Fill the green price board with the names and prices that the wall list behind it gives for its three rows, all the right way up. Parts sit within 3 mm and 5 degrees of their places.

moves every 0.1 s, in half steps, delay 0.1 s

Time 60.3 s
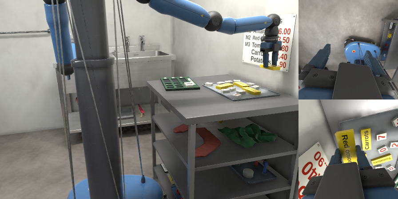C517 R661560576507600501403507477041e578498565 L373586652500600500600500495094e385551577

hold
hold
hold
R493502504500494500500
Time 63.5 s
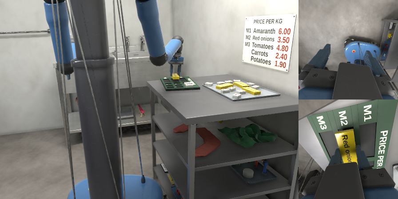C517 R541587658493600499600507507041e511544588 L373586652500600500600500495094e385551577

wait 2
R500506500
R498512500
R498516500
R500518500
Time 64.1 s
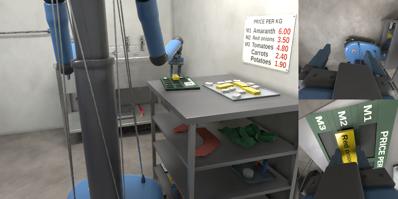C517 R541588658493600499600507507041e511545588 L373586652500600500600500495094e385551577

R500516500
R500514500
R500510498
R500506498
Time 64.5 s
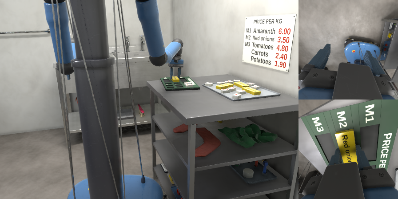C517 R541592658493600499600507507041e511545587 L373586652500600500600500495094e385551577

hold
hold
R500502500500500500510
R500502500500500500506
hold
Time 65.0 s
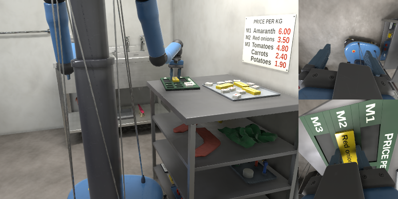C517 R540593658493600500600507507041e511545587 L373586652500600500600500495094e385551577

hold
hold
hold
R500494500
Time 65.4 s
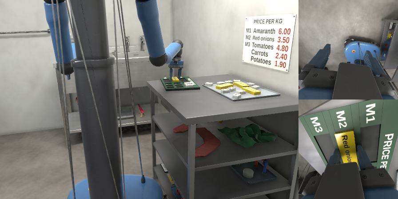C517 R540593658493600500600507507047e511545587 L373586652500600500600500495094e385551577

R500486500
R500476500
R502470500
R513470495500504500500
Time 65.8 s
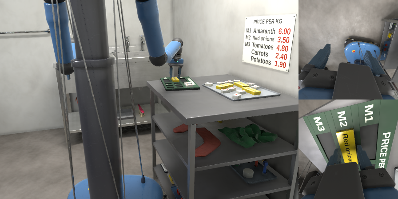C517 R540590658493600500600507507047e511545587 L373586652500600500600500495094e385551577

R532474487502510500500
R558484476504518499507
R583492469508524498500
R602498462510528498500
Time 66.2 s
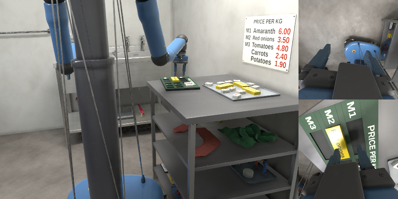C517 R550585655494600503600506497047e514545586 L373586652500600500600500495094e385551577

R610500459510532498500
R610498459509532496500
R610498459509532494500
R610498459507532494500
